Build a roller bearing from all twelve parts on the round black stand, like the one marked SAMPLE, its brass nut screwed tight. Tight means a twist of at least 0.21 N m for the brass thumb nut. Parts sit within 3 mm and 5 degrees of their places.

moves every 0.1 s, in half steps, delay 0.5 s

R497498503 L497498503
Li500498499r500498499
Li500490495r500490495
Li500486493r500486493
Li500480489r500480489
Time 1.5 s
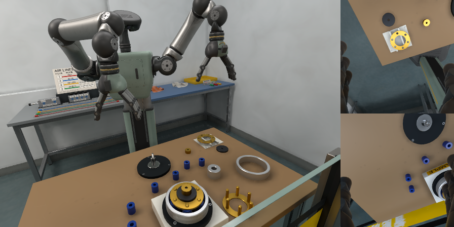C521 R449553393500600500600500503126t500425645i523574647m500574647r477574647e393479441 L547534440500600501400500496126t500576645i523426647m500426647r477426647e544454517

Li500485491r500485491
Li500487491r500487491
Li500491493r500491493
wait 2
Ri500503499r500503499
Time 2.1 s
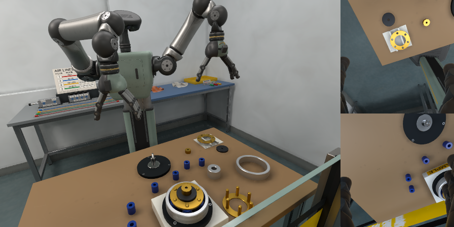C521 R449553393500600500600500503126t500425645i523574647m500574647r477574647e393479441 L547534440500600501400500496126t500576645i523406636m500426647r477406636e544454517

Ri500511495r500511495
Ri500517491r500517491
Ri500519489r500519489
Ri500516489r500516489
Ri500512491r500512491
Ri500508493r500508493
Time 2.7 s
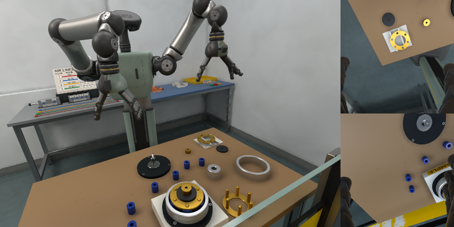C521 R449553393500600500600500503126t500425645i523577645m500574647r477577645e393479441 L547534440500600501400500496126t500576645i523398630m500426647r477398630e544454517

Ri500505496r500505496
hold
R497494503 L497494503
R497484503e503488500 L497482503e500486494
R497470503e504472498 L497468503e502470494
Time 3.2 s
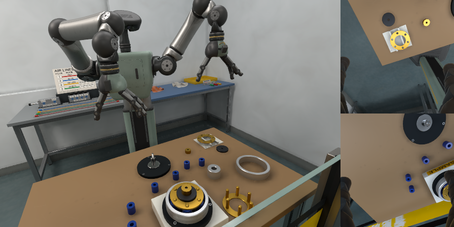C521 R449553393500600500600500503126t500424645i523600631m500574647r477600631e393479441 L547534440500600501400500496126t500576645i523398630m500426647r477398630e544454517

R497456503e504460498 L496456502e501458493
R497448503e507456501 L496446502e495452493
R497446503e507454504 L497444503e494452495
R497450503e507458504 L497450503e497456495
R497456503e507460501 L499456502e498458493
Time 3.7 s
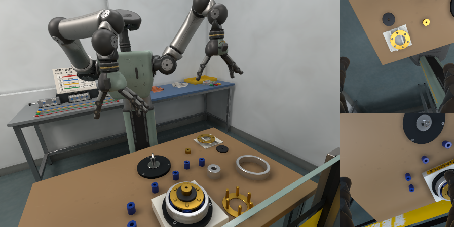C521 R449550392500600500600500503126t500424645i523603629m500574647r477603629e393475441 L548530440500600501400500496126t500576645i523398630m500426647r477398630e544451517

R497458503e506462500 L499458502e500458494
R496460502e504464498 L497460503e502460494
R496460502e504462498 L497458503e502460494
R497456503e504460501 L496454502e500456494
R497456503e506460500 L497456503e500458494
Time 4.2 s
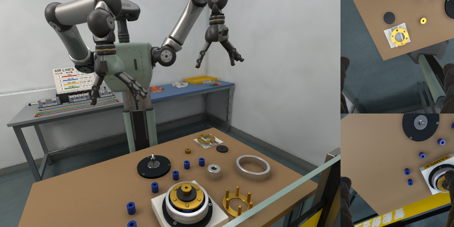C521 R449536393500600500600500503126t500424645i523603629m500574647r477603629e394463442 L547517440500600501400500496126t500576645i523398630m500426647r477398630e543438517

R496462505e504464498 L497462503e505462494
R497474503e501472496 L497474503e508468494
L497488503
hold
hold
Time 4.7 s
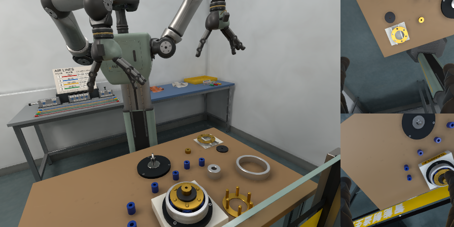C521 R449525392500600500600500503126t500424645i523603629m500574647r477603629e393451442 L547506440500600501400500496126t500576645i523398630m500426647r477398630e543427518

hold
hold
hold
B506499506
B516497517
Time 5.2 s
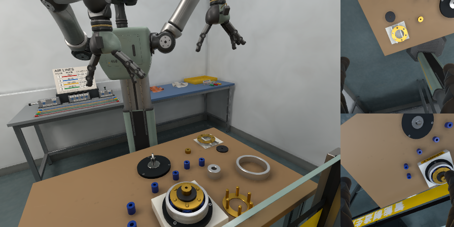C521 R449522392500600500600500503126t500424645i523603629m500574647r477603629e393448441 L548503440500600501400500496126t500576645i523398630m500426647r477398630e544423517

B526496530
R498504493 B536495540
B544494547
B548494552
B550494555
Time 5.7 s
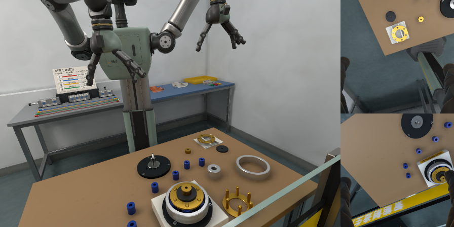C521 R452521391500600500600500505126t500424645i523603629m500574647r477603629e395448437 L549502441500600501400500494126t500576645i523398630m500426647r477398630e543422517

B548494554
L496496508 B544495550
B538495543
B530496534
B520497523
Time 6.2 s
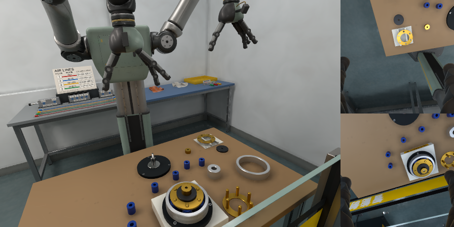C521 R476523371500600500597500523126t500424645i523603629m500574647r477603629e412448409 L563503438500600501403500476126t500576645i523398630m500426647r477398630e544423513

B510499511
hold
hold
hold
hold
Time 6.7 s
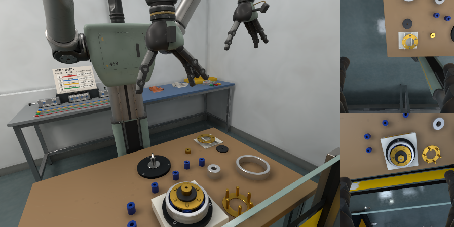C521 R499522361500600500593500537126t500424645i523603629m500574647r477603629e428447388 L575503439499600501407500462126t500576645i523398630m500426647r477398630e544423512

hold
hold
hold
hold
hold
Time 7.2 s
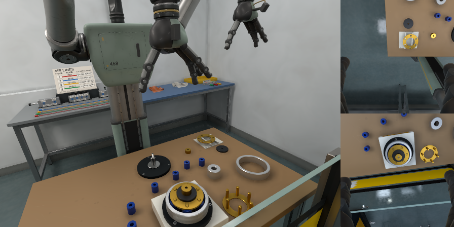C521 R499522362500600500593500538126t500424645i523603629m500574647r477603629e429447387 L574502440499600501408500462126t500576645i523398630m500426647r477398630e544422511

hold
L498500501
L504502502498496501500
L509506508498492501500
L513512515496490500500
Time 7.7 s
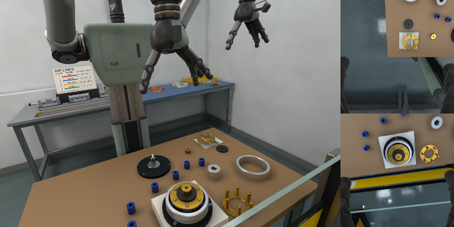C521 R499522361500600500593500538126t500424645i523603629m500574647r477603629e429447387 L574503440499600501408500462126t500576645i523398630m500426647r477398630e544422511

L516518521494486501500
L521526525492480502500
L527534526492476502500e525530532
L527544526491474505500e526536533
L526552525490474506500
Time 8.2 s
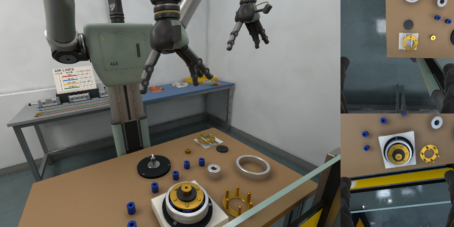C521 R499522361500600500593500538126t500424645i523603629m500574647r477603629e429448387 L577505441499600499410499457126t500576645i523398630m500426647r477398630e546424513

L523562524491472508500
L516572521489468509500
L510582513490468510500
L500588504489468513500
L487598494490468515500e545590523
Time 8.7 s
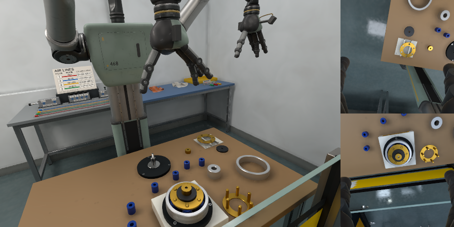C521 R499522361500600500593500538126t500424645i523603629m500574647r477603629e429448387 L584516447495599490421491439126t500576645i523398630m500426647r477398630e553434523

L473604481492466518500e547600514
L464600472495466524500e544598505
L457590469496468525500e539598496
L456574468498472524500e533592490
L453566462501476525500e532586479
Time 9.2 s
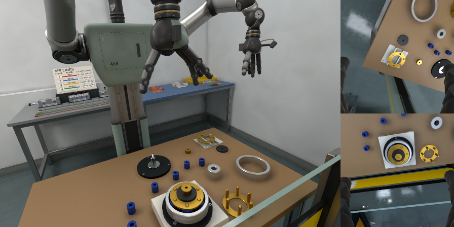C521 R499522361500600500593500538126t500424645i523603629m500574647r477603629e429448387 L586539449488597479445476420126t500576645i523398630m500426647r477398630e564455533

L447560456502482524500e530580464
L442558450505486520500e531574457
L440550444508488518500e530566444
L437546442509490516500e527562434
Re508502502 L436540445511492512500e522550430
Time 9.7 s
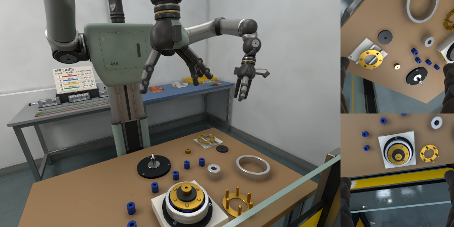C521 R499522361500600500593500538126t500424645i523603629m500574647r477603629e429447387 L575563440473592471477465409126t500576645i523398630m500426647r477398630e574479532

L440532447511496507500e522536423
L438528444514498504500e521526407
L442524448515498498500e517512405
L456518456515498494500e510498413
L467512463514498492500e505490421
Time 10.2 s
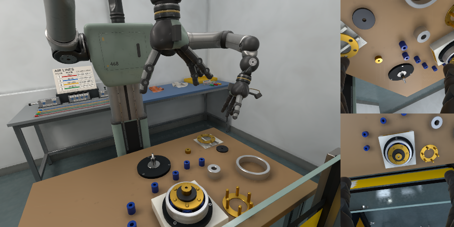C521 R499522361500600500593500538126t500424645i523603629m500574647r477603629e429448387 L560577426461589475492470405126t500576645i523398630m500426647r477398630e580496517

L475508468514498488500e503484420
L482504473512498484500e499478427
L491500475511498482500e497470430
L499496478511498482500e492464433
L508494482510498481500e488464438
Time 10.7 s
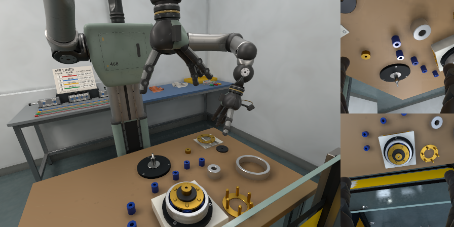C521 R499522361500600500593500538126t500424645i523603629m500574647r477603629e429448387 L547583413463592486493483402126t500576645i523398630m500426647r477398630e583498495

L512492484507496480500e490462450
L515490487507496480500e487464452
L517488490505496481500e490468462
L517488493504496484500e489470469
L515488494503496485500e489472472
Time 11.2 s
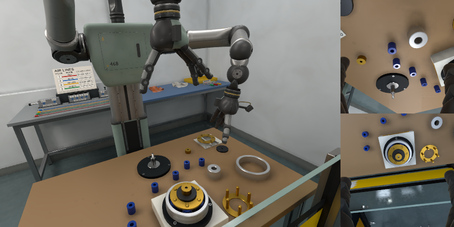C521 R499522361500600500593500538126t500424645i523603629m500574647r477603629e429448387 L546584407479598496493494400126t500576645i523398630m500426647r477398630e582490477

L513490495502496487500e490478478
L511490496501498490500e493484483
L506492499e495492487
L501496502501500497500e498498492
L498498501e499500494
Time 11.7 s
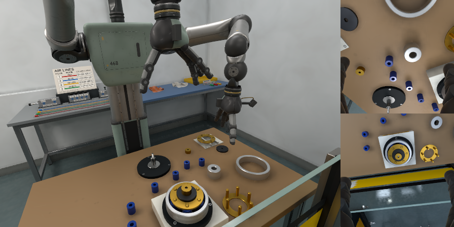C521 R499522361500600500593500538126t500424645i523603629m500574647r477603629e429448387 L552582404495600500497499400126t500576645i523398630m500426647r477398630e579481468

Le497498495
hold
hold
R482514497t500503500m500497500e487498489 L492502477500504500500t500497500m500503500
R464536489t500507500m500494500e465498476 L488510447500510500500t500493500m500507500
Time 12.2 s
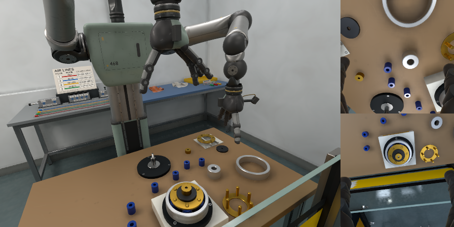C521 R499522361500600500593500538126t500424645i523603629m500574647r477603629e429447387 L554580403500600500498500400126t500576645i523398630m500426647r477398630e578479467

R443560477499500498500t500509500m500491500e449496472 L483520413499512498500t500491500m500509500
R428580470t500510500m500490500e440502468 L479532390499514498500t500490500m500510500
R420588470t500509500m500490500e438520460 L475540380500514500500t500495501i500499499m500503501r500499499
R419594471t500508500m500490500e438544448 L478548377500512500500t500490502i500501501m500517502r500501501
R421594471t500506499m500489499e442556448 L482554388497512499500t500502499i500499499m500502499r500499499
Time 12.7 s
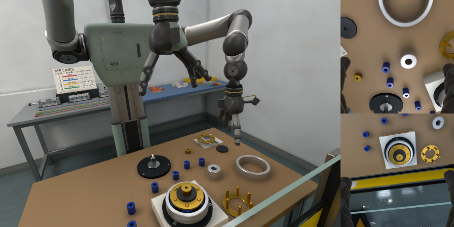C521 R496526360500600500593500538125t500428645i523603629m500570647r477603629e425447385 L554581398500600500494500400125t500572645i523398630m500430647r477398630e576478461

R424596472t500506499m500489499e447556456 L482556400497512499500t500500499m500501499
R425598474t500506500m500489500e452554465 L485552430497512499500t500500498
R425600474t500508500m500490500e455552470 L492542461497512499500t500498500m500505500
R428598475t500508500m500489500 L499522487t500488502i500501501m500520501r500501501
R432600474t500509500m500489500e459568473 Lt500497500i500498498m500501500r500498498
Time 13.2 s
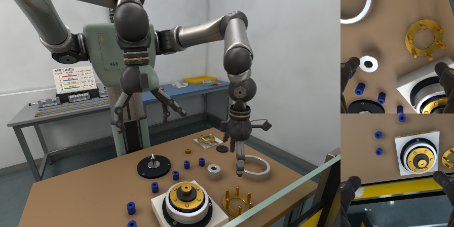C521 R476550351500600500593500538096t500441646i523603629m500554647r477603629e407454373 L548594366500600501482501402098t500562647i523399631m500445648r477399631e557486432

R438596476t500509499m500488500e460578474 L501498502499500498500t500500499m500492499
R440588476t500509499m500490500 L499498503
R452570481t500509500m500495500 Li500497497m500494499r500497497
R468546488t500509500m500497500
R485522497t500510500 Lt500501500
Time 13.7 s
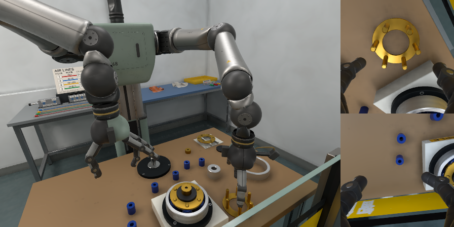C521 R456578344500600500593500538070t500450645i523603629m500538646r477603629e394469365 L546603355500600500474500403086t500557646i523400631m500453648r477400631e546494422

Rt500507500
Rt500506499i500498502m500489497r500498502
Rt500501500i500500501m500499500r500500501
Rt500503500
Rt500503500m500499500
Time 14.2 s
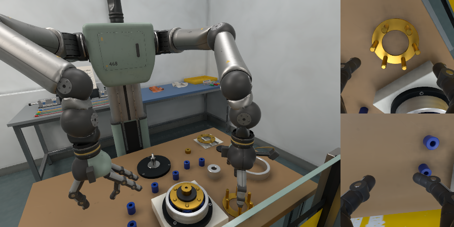C521 R445595339500600500593500538049t500463645i523603629m500529646r477603629e387480362 L545603355500600500474500403101t500560645i523399631m500442647r477400631e546494422

R498496504t500510498i500497502m500487496r500497502
Rt500502500i500501499m500502500r500501499 L499498505
Ri500503497m500506502r500503497
Rt500498501i500504496r500504496
Ri500504496m500504501r500504496
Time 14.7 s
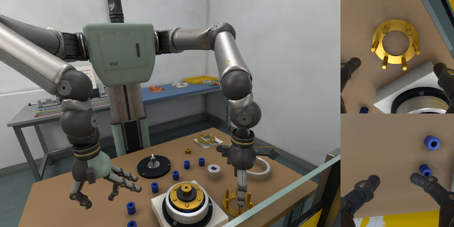C521 R445595339500600499593500538040t500468645i523602630m500526646r477602630e387480362 L546603355500600500474500403102t500561645i523399631m500441647r477400631e546494422

Ri500503498r500503498
Ri500502498r500502498 L502508503
Ri500503497r500503497 L507524508
L507534508
L505532504
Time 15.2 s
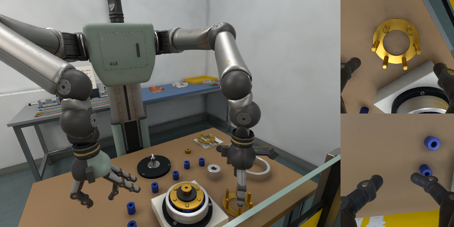C521 R445595339500600499593500538039t500471645i523599632m500527647r477599632e387480362 L546603355500600500474500403102t500561645i523399631m500441647r477400631e546494422

L501528502
L499526503
R499498503 L498522504t500496500i500498498m500503500r500498498
L499514503t500492500m500507500
L499506503t500489500m500510500
